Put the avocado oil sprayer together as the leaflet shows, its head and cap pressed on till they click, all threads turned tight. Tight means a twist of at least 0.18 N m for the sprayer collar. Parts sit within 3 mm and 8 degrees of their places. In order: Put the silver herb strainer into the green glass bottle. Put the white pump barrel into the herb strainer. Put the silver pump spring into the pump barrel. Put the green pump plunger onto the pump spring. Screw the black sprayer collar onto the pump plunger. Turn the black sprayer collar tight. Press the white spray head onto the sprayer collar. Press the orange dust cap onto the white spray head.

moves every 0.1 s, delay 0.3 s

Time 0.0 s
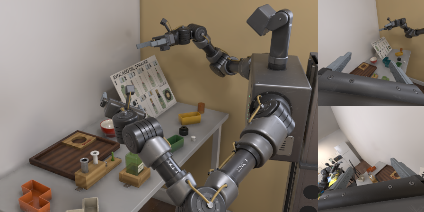C524 R484614671419507442446530579110e581653727 L471625541484507598590541512110e527655443

hold
B500500505
B500500518
R500500499 L500500499 B500500537
R499500497 L500500497 B500500553
B500500564
R499499497 B500500568
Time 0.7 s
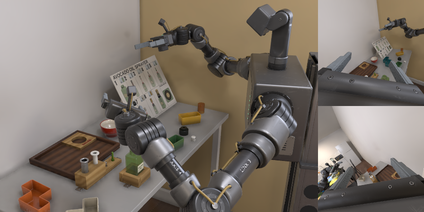C524 R479614666422507438442530576110e573653725 L473625535479507598590541516110e533655439

L501500499 B500500567
B500500559
B500500546
L500500502 B500500529
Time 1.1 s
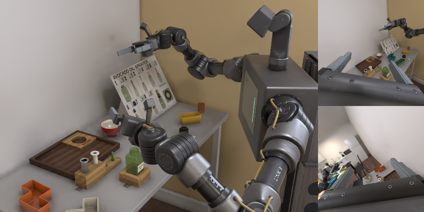C524 R464614637435507424429530564110e545653714 L483625507461507592585541533110e560655426

R501500503
R501500504 L499499504
L499499503
hold
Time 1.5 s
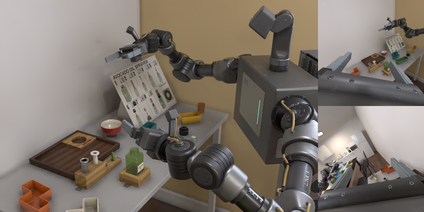C524 R459614622443507418423530557110e532653706 L490625495452507588581541541110e575655421

hold
hold
hold
hold
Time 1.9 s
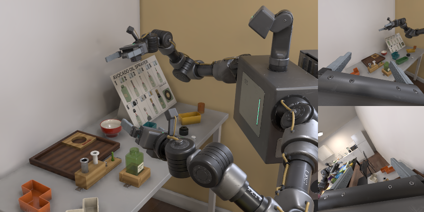C524 R459614623442507418423530557110e533653707 L489625496453507588582541541110e574655421

hold
R500496500e500497500 L500497500e500497500
R500491500e500492500 L500491500e500492500
R500486500e500486500 L500485500e500486500
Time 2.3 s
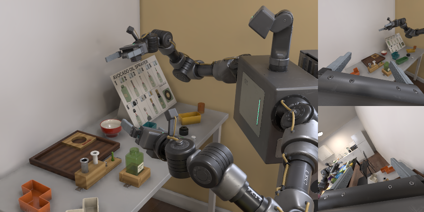C524 R459614623442507419423530557110e533653707 L489625496453507588582541541110e574655421

R501481500e500481500 L501481500e500481500
R501476500e499477500 L501476500e500477500
R501472500e498474500 L500472500e498475500
R500474500e498475500 L500474500e498476500
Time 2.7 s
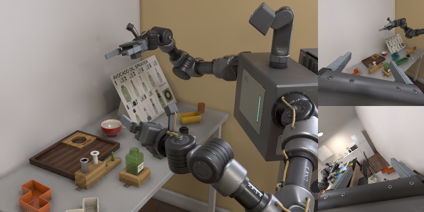C524 R459610623443507418423530557110e533650707 L489621496453507588582541541110e574652421

R500478500e500478500 L500478500e500479500
R500481500e501480500 L500481500e501480500
R500479500e500479500 L500479500e500479500
R500478500e500479500 L500479500e500479500
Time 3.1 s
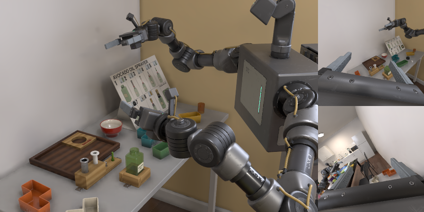C524 R459598623443507418423530557110e532638707 L489609496453507588582541541110e573641421

R500478500e500478500 L500477500e500478500
R500479500e500479500 L500478500e500478500
R500480500e500480500 L501479500e500479500
R500478500e500479500 L501479500e500479500
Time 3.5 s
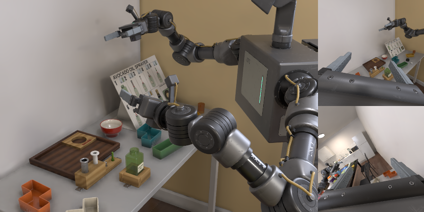C524 R459590623442507418423530557110e532629707 L489601496453507588582541541110e573632421

R500478500e500478500 L500478500e500478500
R501478500e500478500 L500478500e500478500
R501478500e500478500 L500478500e500478500
R500479500e500479500 L500479500e501479500
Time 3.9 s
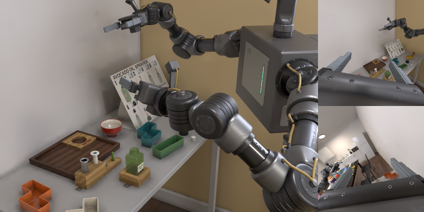C524 R459581623442507418423530557110e532621707 L489592496453507588582541541110e573623421

R500479500e500479500 L500480500e500479500
R500480500e500480500 L500480500e500480500
R500480500e500480500 L500480500e500480500
R500479500e500479500 L500479500e500479500
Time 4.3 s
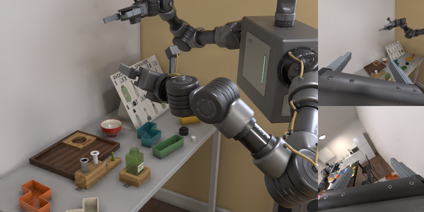C524 R459572623442507418423530557110e532612707 L489583496453507588582541541110e573614421

R500479500e500479500 L500478500e500479500
R500479500e500480500 L501479500e500480500
R500481500e501481500 L501481500e501481500
R500484500e503482501 L500485500e503482500
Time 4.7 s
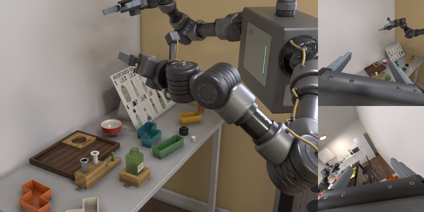C524 R459564623442507418423530557110e532604707 L489575496453507588582541541110e573606421

R501490500e503488501 L500490500e502487500
hold
hold
hold
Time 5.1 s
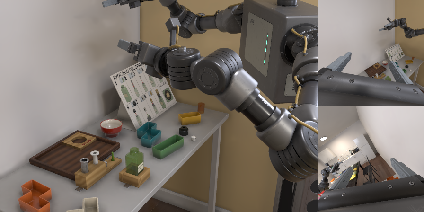C524 R459558623442507418423530557110e532598707 L489569496453507588582541541110e574600421

hold
hold
hold
R502512494502501498500
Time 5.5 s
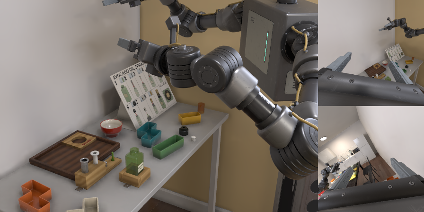C524 R459558623442507419423530557110e533597707 L489569496453507588582541541110e574599421

R504526487504503496494
R506540480507504494500
R508547476508505493495
R508551475509505493500
R509552475509505493496
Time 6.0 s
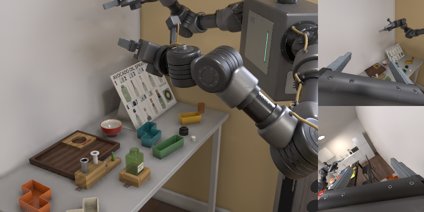C524 R460564620441512420426530560104e533599706 L489569496453507588582541541110e574599421

R509551476509506493500
R509551476509506493497
R508552475509506493500
R508552475510505494496
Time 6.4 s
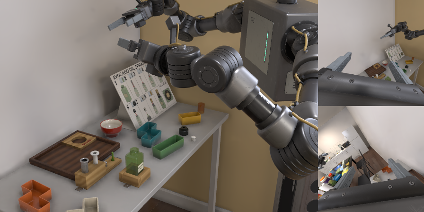C524 R463585610437527427433529568097e530603702 L489569496453507588582541541110e574599421

R508551476510506494500
R509550476509506495496
R509550476509506495500e484512470
R509550476510506495497e481504471
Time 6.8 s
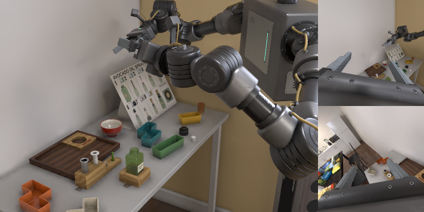C524 R467606600435542437442525577090e524609693 L489569496453507588582541541110e574599421

R509549476510506495500e478495472
R509551476510506495497e477494470
R509552477510506496500e480501465
R508552479509506497497e484503464
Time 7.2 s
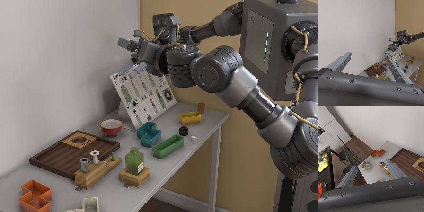C524 R470623591433552447449520584083e519613684 L489568496453507588582541541110e574599421

R507553482509506497500e491514467
R506553486508506498500e502523474
R506555488506504498500e512526487
R505554492505503498500e510518498
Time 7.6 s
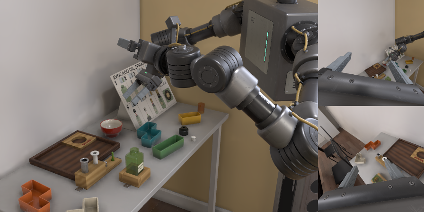C524 R474647581432563462458509590077e511614668 L489569496453507588582541541110e574599421

R502548497504503498500e504506501
R501537499503502500500e497496500
R500526500
R500516500
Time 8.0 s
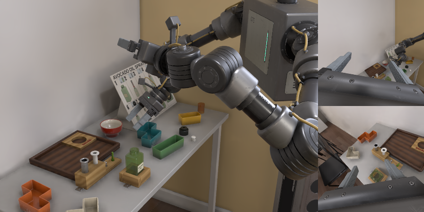C524 R475669577432568472464502593077e514622664 L489569496453507588582541541110e574599421

R500506500
hold
hold
hold
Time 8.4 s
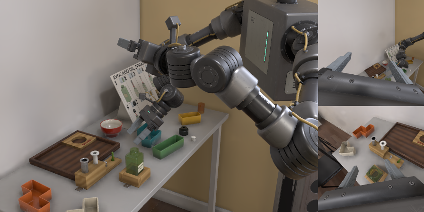C524 R475679576431568475465500594077e512619664 L489569496453507588582541541110e574599421

hold
R488501498500500499495
R474503496500499499490
R461506493
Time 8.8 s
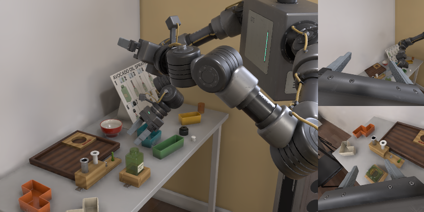C524 R476679577431568474465500594077e512619664 L489569496453507588582541541110e574599421

R454507492500499500494
R451507492500499500500
R450506491500498500495
R450507491
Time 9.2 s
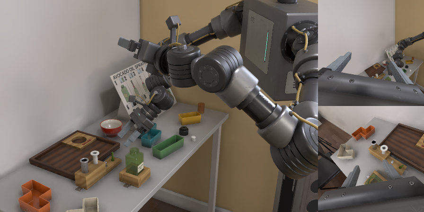C524 R462681574432569474464500593061e510617660 L489569496453507588582541541110e574599421

R451506492500498501497
R459505493
R468504495
R480502496
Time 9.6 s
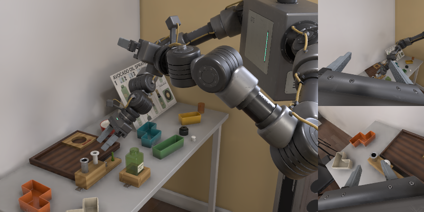C524 R442684570433569473462500593053e506615650 L489569496453507588582541541110e574599421

R488501498
hold
hold
R500500501
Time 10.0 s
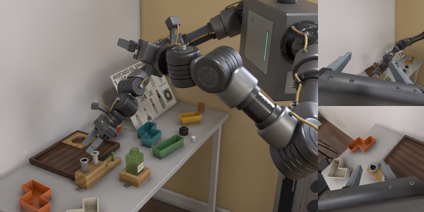C524 R432685569433569472461500592053e505614644 L489569496453507588582541541110e574599421

hold
hold
R498510499500500500495
R496520499
R496526498500499500494
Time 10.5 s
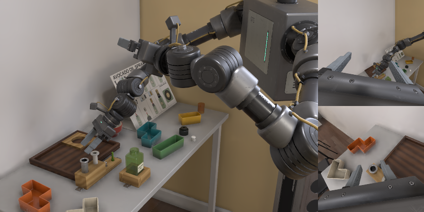C524 R432685569433568472461500592053e505614643 L489569496453507588582541541110e574599421

R495523498500500500494
R497518498
R498511499
hold
